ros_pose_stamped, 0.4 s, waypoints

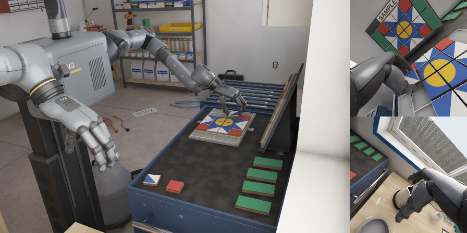R 418 -332 272, -1 0 -100, 100 0 -1, 96, tips 17 -13 122, 29 106 123, 6 107 125, -18 107 121. L 500 450 40, 25 5 -97, -97 1 -25, 40, tips 16 -18 123, 26 -74 125, 6 -74 124, -13 -42 57. Base. Camera 845 -728 597, -43 80 -42, 89 45 -7
right_pose: {position: {x: 0.4180, y: -0.3322, z: 0.2716}, orientation: {x: -0.706, y: -0.708, z: 0.002, w: 0.001}}
right_gripper: {position: 0.0960}
right_thumb: {thumb_x: 0.0169, thumb_y: -0.0127, thumb_z: 0.1219}
right_index: {index_x: 0.0291, index_y: 0.1060, index_z: 0.1235}
right_middle: {middle_x: 0.0056, middle_y: 0.1070, middle_z: 0.1246}
right_ring: {ring_x: -0.0180, ring_y: 0.1068, ring_z: 0.1211}
left_pose: {position: {x: 0.5002, y: 0.4499, z: 0.0396}, orientation: {x: -0.701, y: 0.701, z: -0.071, w: 0.107}}
left_gripper: {position: 0.0399}
left_thumb: {thumb_x: 0.0161, thumb_y: -0.0175, thumb_z: 0.1235}
left_index: {index_x: 0.0260, index_y: -0.0738, index_z: 0.1247}
left_middle: {middle_x: 0.0056, middle_y: -0.0739, middle_z: 0.1244}
left_ring: {ring_x: -0.0135, ring_y: -0.0421, ring_z: 0.0565}
base: {forward: 0.0000, left: 0.0000, turn_left: 0.000}

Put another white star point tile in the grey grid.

right_thumb: {thumb_x: 0.0168, thumb_y: -0.0127, thumb_z: 0.1219}
left_pose: {position: {x: 0.4978, y: 0.4478, z: 0.0335}, orientation: {x: -0.701, y: 0.701, z: -0.071, w: 0.107}}
left_gripper: {position: 0.0248}
left_thumb: {thumb_x: 0.0176, thumb_y: -0.0267, thumb_z: 0.1225}
left_index: {index_x: 0.0261, index_y: -0.0691, index_z: 0.1240}
left_middle: {middle_x: 0.0056, middle_y: -0.0693, middle_z: 0.1237}
left_ring: {ring_x: -0.0134, ring_y: -0.0422, ring_z: 0.0564}
